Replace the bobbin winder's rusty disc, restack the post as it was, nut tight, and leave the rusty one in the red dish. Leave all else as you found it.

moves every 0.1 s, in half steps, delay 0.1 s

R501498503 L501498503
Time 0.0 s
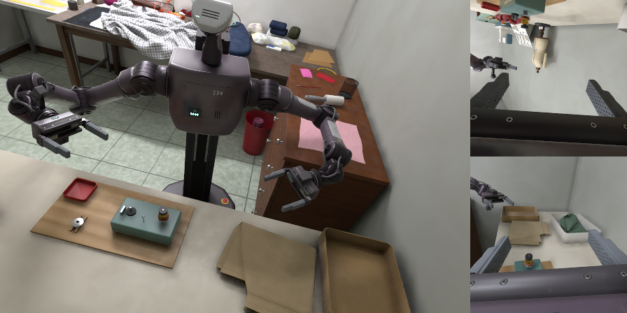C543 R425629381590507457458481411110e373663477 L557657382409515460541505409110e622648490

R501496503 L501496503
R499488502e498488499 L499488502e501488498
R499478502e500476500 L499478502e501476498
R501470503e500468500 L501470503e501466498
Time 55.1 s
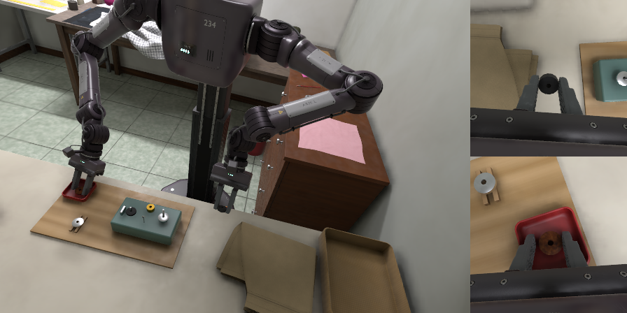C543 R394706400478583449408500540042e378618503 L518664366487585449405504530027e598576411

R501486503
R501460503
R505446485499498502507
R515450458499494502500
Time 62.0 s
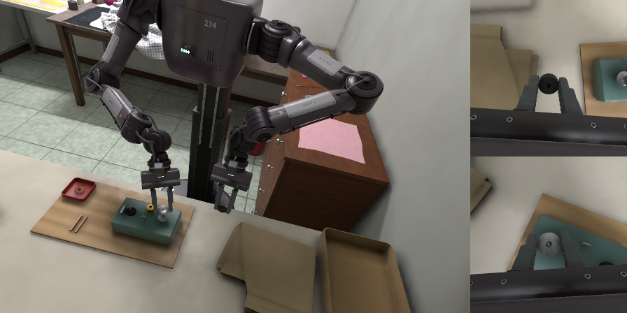C543 R474681371518582445405500470034e403632465 L518664366487585449405504530027e598576411

R498508504
R497508503
R499510502
R498510504
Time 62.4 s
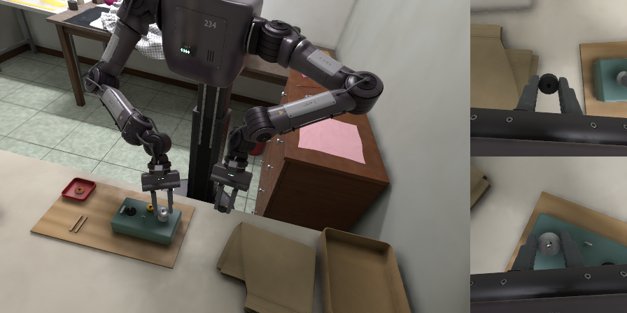C543 R474684371518581445405500470034e403632465 L518664366487585449405504530027e598576411

R498508504
R497508501
R497510501
R498510504
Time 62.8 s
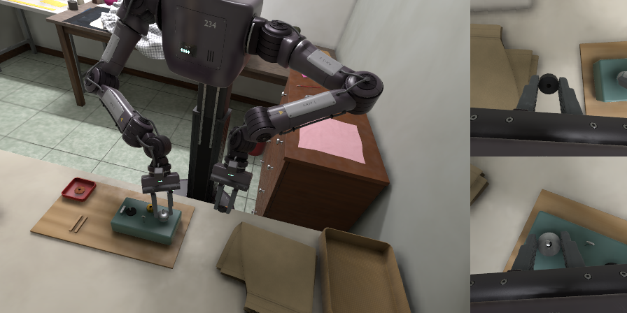C543 R474686371518582445405500470034e403631465 L518664366487585449405504530027e598576411

R498510504
R497506501
hold
hold
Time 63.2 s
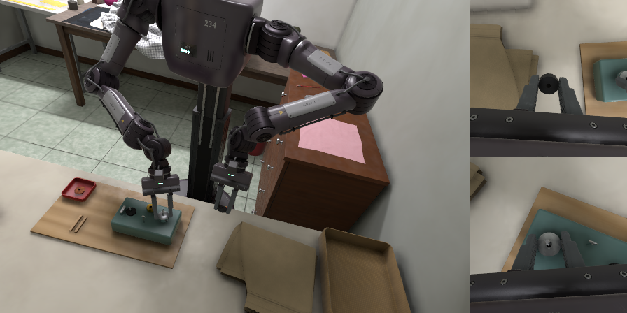C543 R474688371518582445405500469034e403631465 L518664366487585449405504530027e598576411

R498500504500500500510
R498500504500500500509
hold
hold
R499486502e505504502
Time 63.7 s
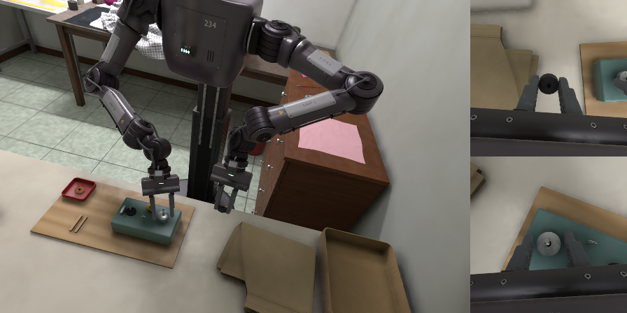C543 R474688371518582445405500470044e403631465 L518664366487585449405504530027e598576411

R499464502e505504502
R493452510500502500500e500502504
R478454519500504500500e493504515
R463474529502506501500
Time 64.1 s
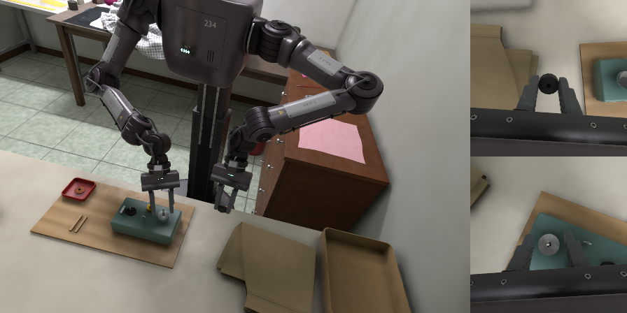C543 R473681372517582445404500471043e402632467 L518664366487585449405504530027e598576411

R451506539502508501500
R452522538500508500500
R465520528500506500500
R479512517500504500500
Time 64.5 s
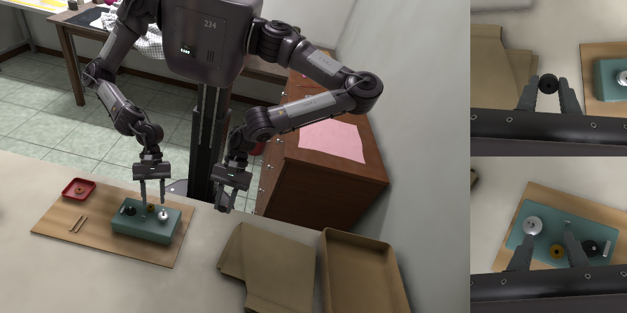C543 R463682379514582445403500476043e395631475 L518664366487585449405504530027e598576411

hold
hold
hold
hold
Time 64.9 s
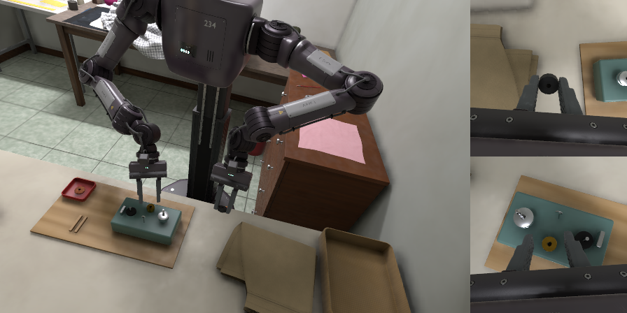C543 R462683380513582445403500477043e394631476 L518664366487585449405504530027e598576411

R499516502
R499532502
R499534502
R500530500
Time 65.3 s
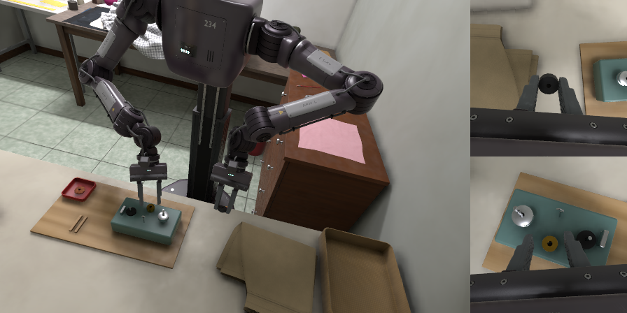C543 R462688380513582445403500477043e394630475 L518664366487585449405504530027e598576411

R500524500
R499518502
R498510504
hold
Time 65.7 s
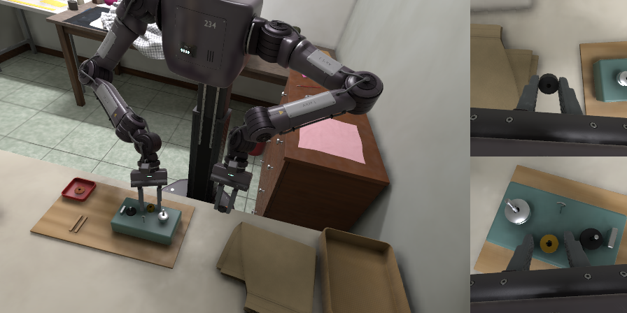C543 R462693380513582445403500477043e394630475 L518664366487585449405504530027e598576411

hold
R499498502500500500476
hold
hold
hold
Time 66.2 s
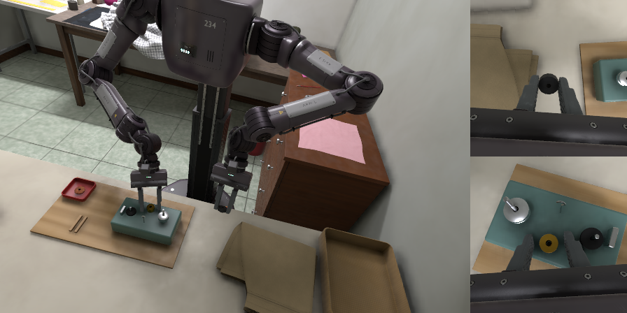C543 R462693380513582445403500477033e394630475 L518664366487585449405504530027e598576411

hold
hold
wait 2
R500474504
R501446503e505504502
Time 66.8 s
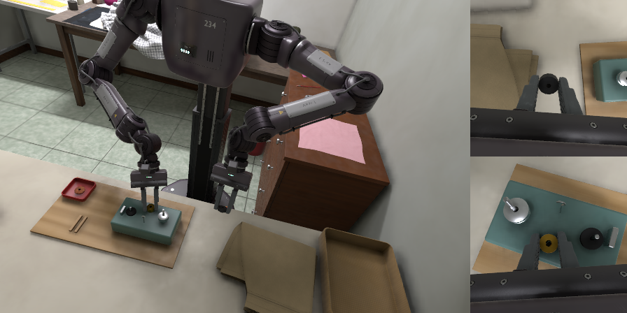C543 R462692380513582445403500477024e394630475 L518664366487585449405504530027e598576411

R505424498e516508498
R515418491500496500500
R536442474500492500500
R553476460502488501500
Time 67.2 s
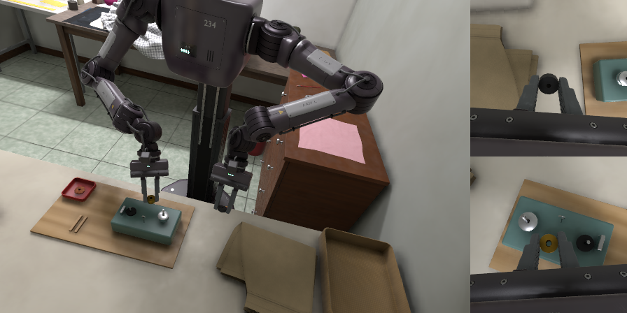C543 R464676378514582445403500475024e399632472 L518664366487585449405504530027e598576411

R549496461
R534504474500496500500
R515504491
hold
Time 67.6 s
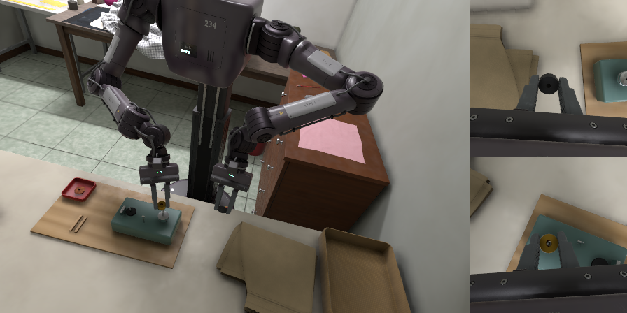C543 R474676370517583447405500470024e405632464 L518664365487585449405504530027e598576411

R498498505498500499500
hold
hold
hold
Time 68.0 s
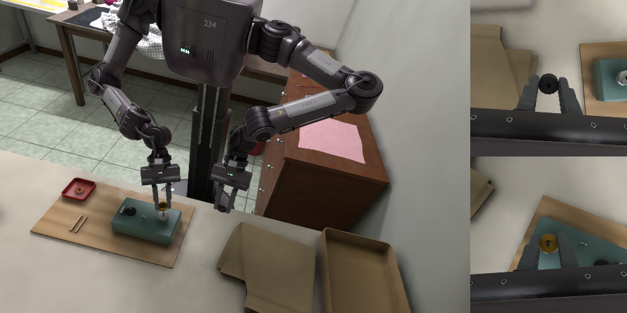C543 R474676371517582446405500470024e405632464 L518664366487585449405504530027e598576411

R501500503
R500504504
R498508504
R498508504
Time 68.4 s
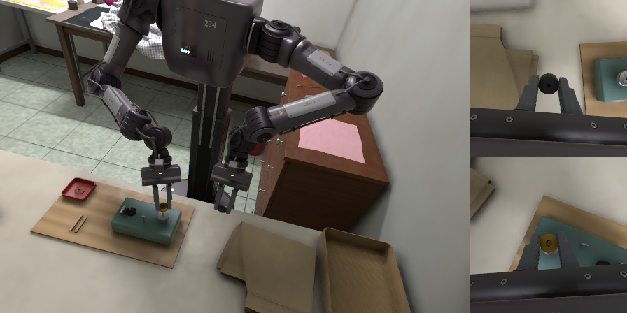C543 R474677371517583446405500470024e405632464 L518664366487585449405504530027e598576411

R499508502
R499510502
R498510504
R498508504
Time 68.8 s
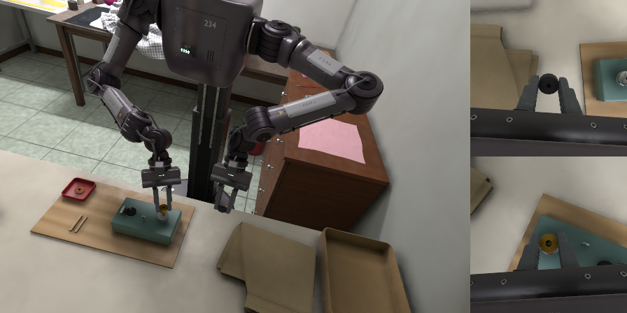C543 R474680371517583446405500470024e404632464 L518664366487585449405504530027e598576411

R498508504
R499510502
R499510502
R499508502
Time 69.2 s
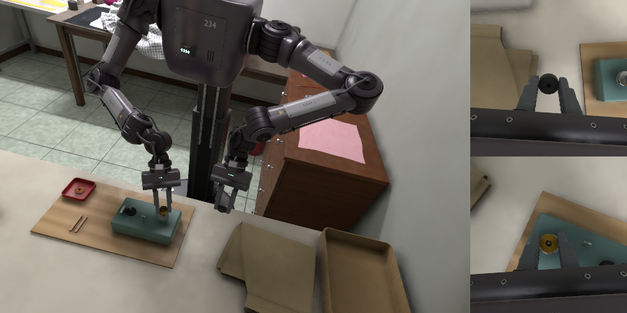C543 R474682371517583446405500470024e404632464 L518664366487585449405504530027e598576411

R499508502
R498508504
R498508504
R499508502
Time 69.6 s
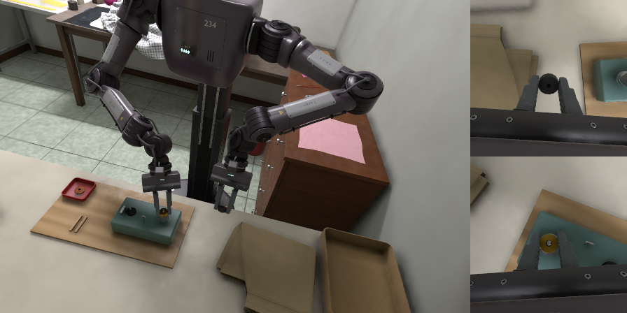C543 R474685371517583446405500470024e403631464 L518664366487585449405504530027e598576411

R499504502
hold
R498500504
hold
R498500504500500500510
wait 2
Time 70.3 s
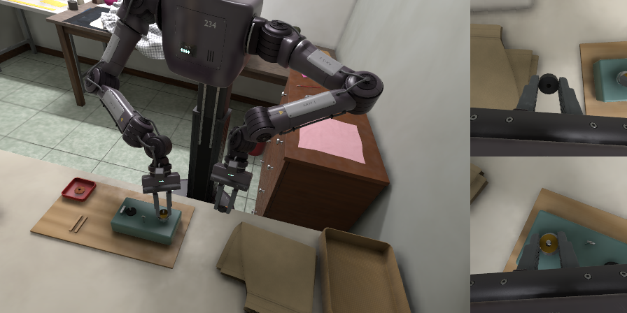C543 R474686371517582446405500470024e403631464 L518664366487585449405504530027e598576411

hold
hold
hold
R499494502e508504501
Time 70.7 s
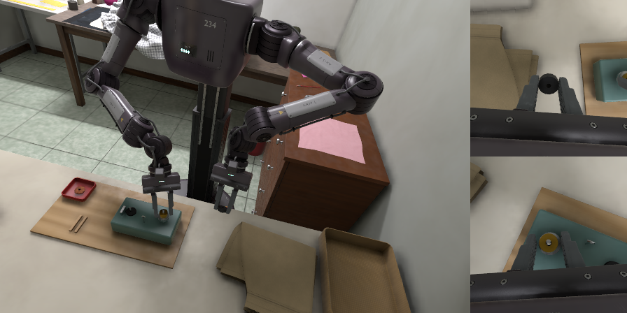C543 R474686371517582446405500470034e403631464 L518664366487585449405504530027e598576411

R499470502e510506502
R494446504500502500526
R468440518500508500500
R437448533500514500500
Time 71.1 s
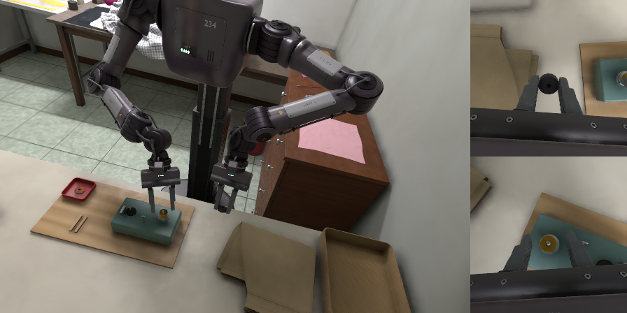C543 R473678371516582446404500471055e404632465 L518664366487585449405504530027e598576411

R413468542502518501500
R402486548502520501500e467502562 L494498504
R399494549503520499500 L475502506507500499500
R399496549503522499500 L452508509515500496500
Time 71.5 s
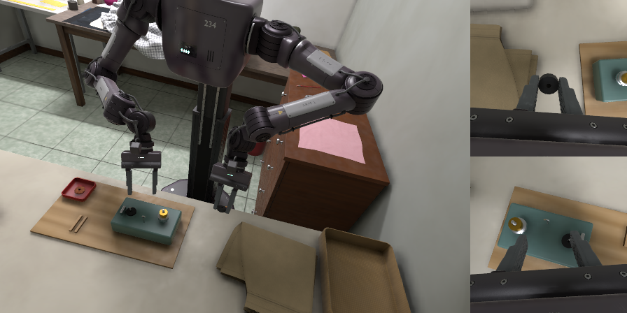C543 R451672382508583445401500486060e395633480 L516664366487586451405503530027e596577409

R397496548502522501500 L429510512523500493500e406504427
R397496548502522501500 L414512516527498493500e391506426
R403494548502520501500 L407512517528498491500e385506435
R411494545502518501500e469472554 L407514521530498492500e380508450
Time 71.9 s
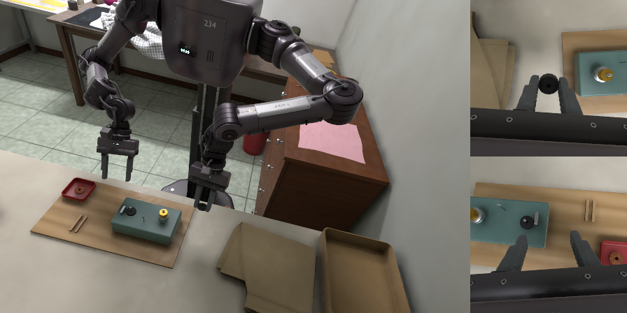C543 R428671392498584446400500503060e385627495 L498668369493595469405503530027e573578393

R433496537502514501500 L408510520530498492500
R455496526502510501500 L412512519529500494500
R479498512500506500500 L425520516528500495500
L441528513527500495500
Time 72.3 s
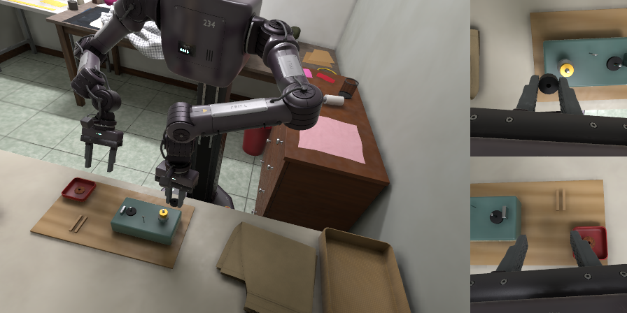C543 R417670398494584446401500511060e381622502 L478671372498600491404501530027e549581387

L469530510520500496500
L491528505512500497500
L503518503
hold
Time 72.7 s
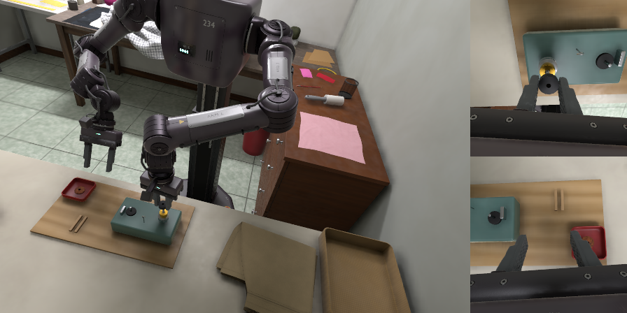C543 R417670397494584447401500511060e381622502 L473677374501600502405500530027e541585388

hold
hold
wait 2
L504498500
R504498500
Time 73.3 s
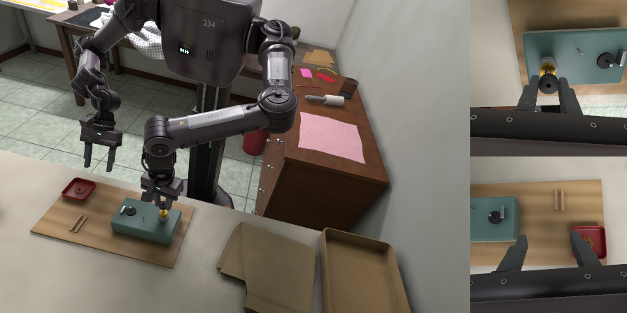C543 R417670397494584447401500511060e381622502 L474677373501600502405500530027e541585388

L504498500
hold
hold
hold
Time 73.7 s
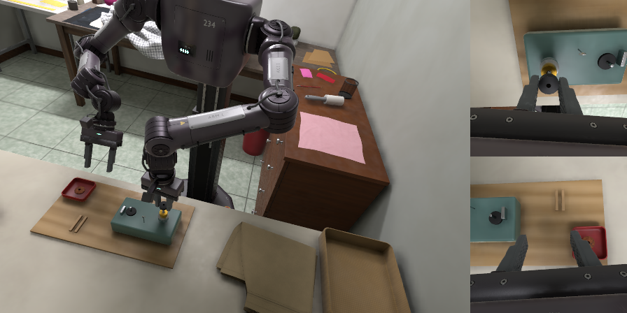C543 R417670397494584447401500511060e381622502 L474677373501600502404500530027e541585388

L502500501
L503502499497498501500
L503504499
L501506498497498501500
L501506498497504501500
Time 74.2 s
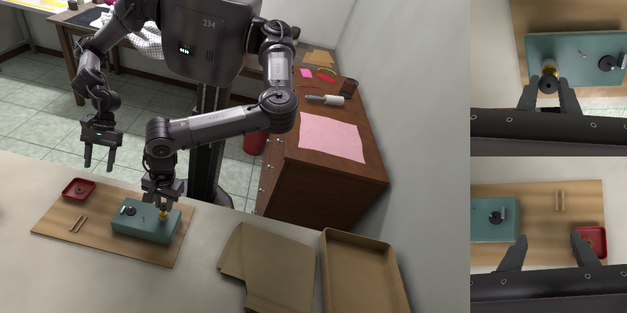C543 R417670397494584446401500511060e381622502 L474678372501600501404500528027e541585388

L502504501499512502500
L502504501500522500500
L502506501500530500500e492490499
L502506501500536500500
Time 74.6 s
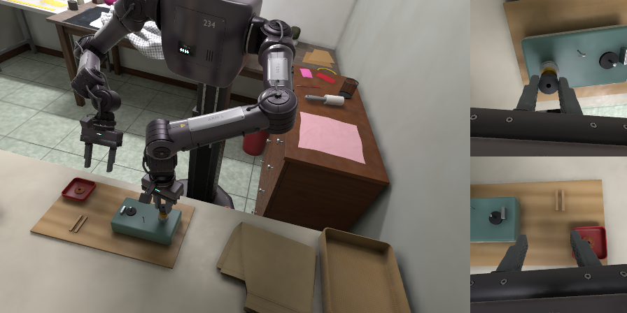C543 R417670397494584446401500511060e381622502 L474679372500600500410500543027e541584388

L504510502500538500500
L502510501500536500500
L502506501499536502500
L504502502499528502500
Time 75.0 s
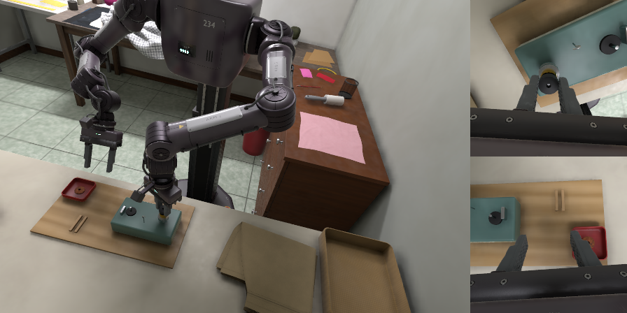C543 R417670397494584446401500511060e381622501 L474682372500600500426500567027e540583387

L504500502500514500500
hold
hold
L502502501500512500500
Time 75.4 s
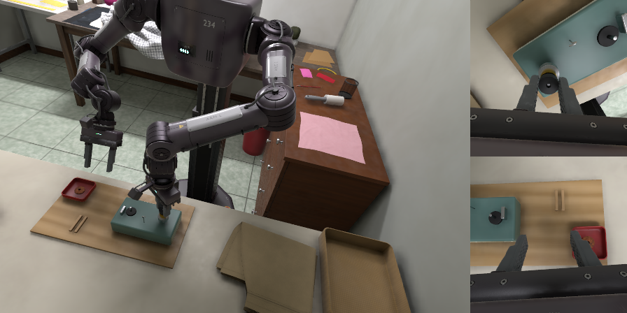C543 R417670397494584446401500511060e381622502 L474682372500600500430500572027e540583387

L503502499500530500500
L503502499500550500500
R502500501 L503502499500568500500e486482498
L503502499500586500500
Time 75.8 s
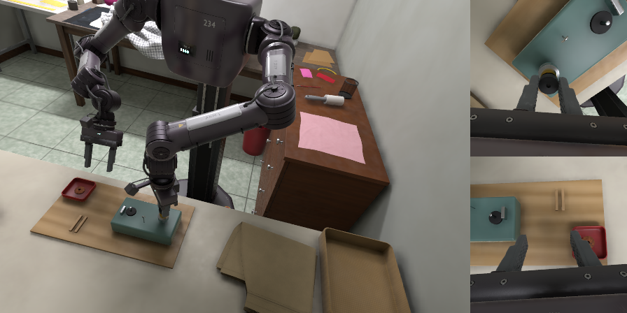C543 R417670397494584446401500511060e381622501 L474682372500600500454500589027e539582387

L503504499500602500500
L503504499500608500500e485470500
L503504499500606500500
L503504499500606500500
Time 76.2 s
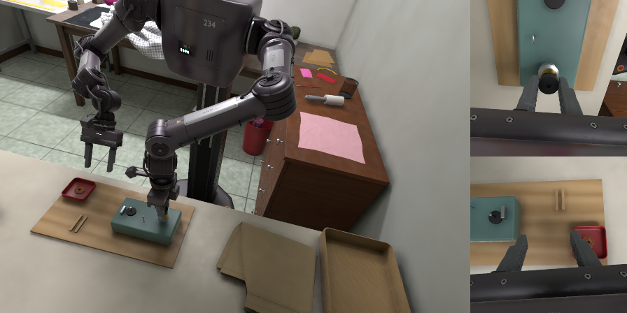C543 R417670397494584446401500511060e381623501 L474682372500600500537500593027e536574387

L503504499500608500500e477470503
L502504501500608500500
L503504499500608500500
L503504499500606500500e486488502
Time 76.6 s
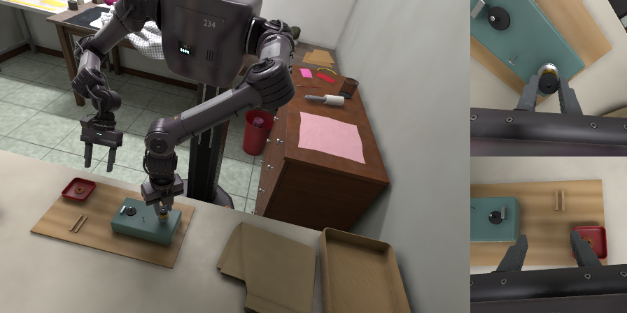C543 R417670397494584446401500511060e381623501 L474682372500600500594500535027e532567387

L504504500500606500500e493500501
L504504500500608500500e496500500
L504504500500608500500e496502500
L503504499500606500500e496506500
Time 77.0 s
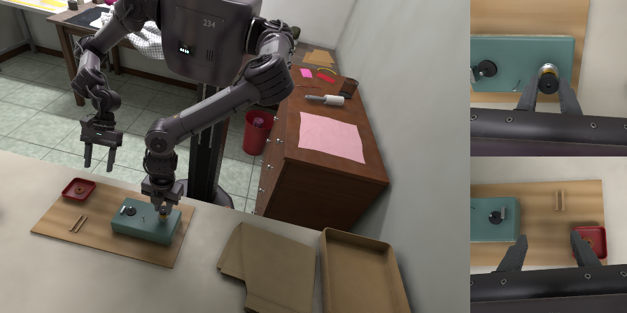C543 R417670397494584446401500511060e381622501 L474682372500600500594500465027e531566387

L503504499500606500500e498508499
L503504499500608500500e496504500
L504504500500608500500e496498500
L504504500500608500500e496500500
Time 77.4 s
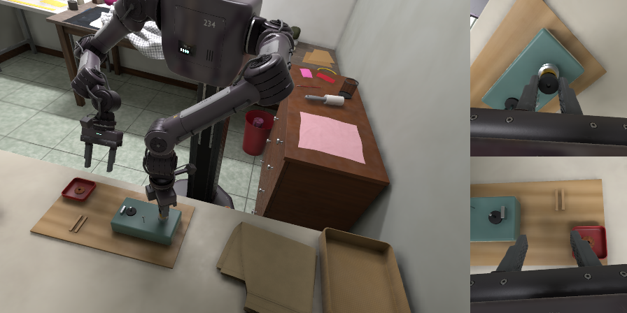C543 R417670397494584446401500511060e381622502 L474682372500600500529500404027e531566387

L504506500500608500500e496502500
L504506500500608500500e496504500
L504506500500606500500e497512501
L503506499500606500500
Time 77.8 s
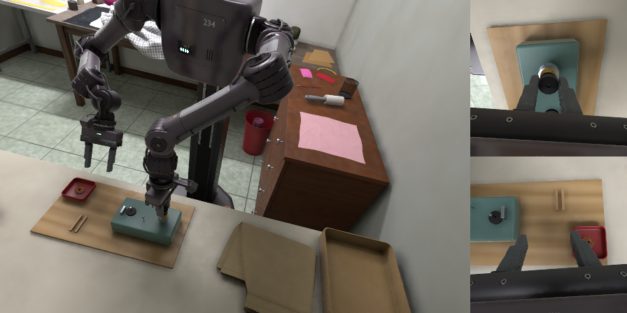C543 R417670397494584446401500511060e381623501 L474682372500600500450500414027e531566387

L503506499500600500510
L504504500500562500507
L504504500500512500500
L503504499500456500500
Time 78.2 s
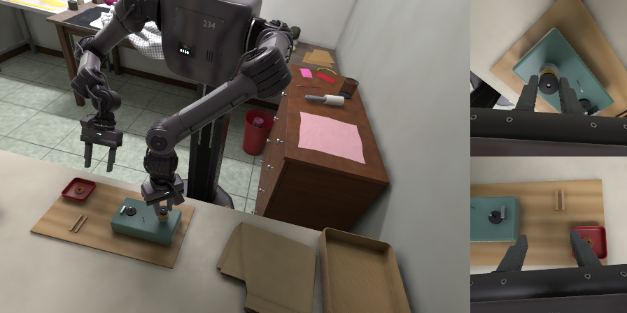C543 R417670397494584447401500511060e381623501 L474682372500600500417500444037e529563388

L502498501500412500500
L503496503500396500500
L503498503500392500500
L503500503500392500500
